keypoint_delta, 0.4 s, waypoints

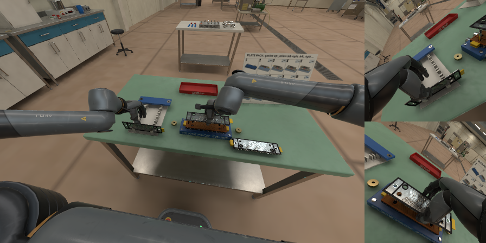R 127 435 406, -7 100 3, 14 -2 99, 52, tips 17 13 124, 27 81 125, 6 82 125, -16 82 121. L -204 440 400, 7 100 -1, -17 0 -98, 30, tips 17 -23 124, 26 -70 125, 6 -70 125, -15 -71 121. Base. Camera 542, 0 75 66, 100 0 0

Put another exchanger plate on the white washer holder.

R625488436503500514499500485t502529494i499483498m500490498r500496500 L500500500t500500500i500500500m500500500r500500500 B500500500
